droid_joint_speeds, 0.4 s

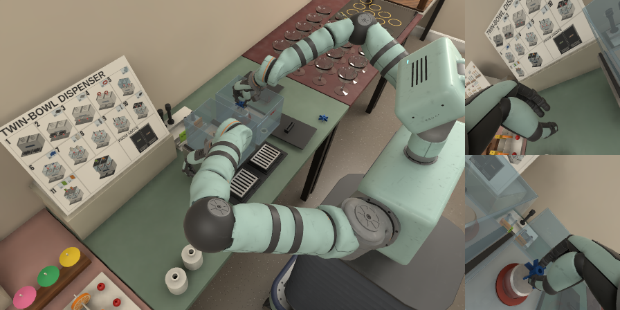R joints 111 43 -99 92 90 -70 99, 583 -52 1027, 0 0 -100, 100 4 0, 5, tips 13 27 104, 13 50 105, 6 37 53. L joints 112 76 -103 124 97 -96 137, 482 261 1042, 0 0 -100, -82 -57 0, 20, tips 13 -23 104, 18 -56 106, 3 -55 105. Torso joints 254. Base. Camera 65 618 1807, 40 -48 -78, -76 -64 1

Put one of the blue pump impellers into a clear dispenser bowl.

[-0.03, -0.01, -0.02, 0.03, -0.11, 0.02, 0.06, 1.00, 0.000, 0.000, 0.000, 0.000, 0.000, 0.000, 0.000, 0.000, 0.000, 0.00, 0.00, 0.00, 0.00, 0.00, 0.00, 0.00, 0.75, 0.000, 0.000, 0.000, 0.000, 0.000, 0.000, 0.000, 0.000, 0.000, 0.000, 0.000, 0.000, 0.000]
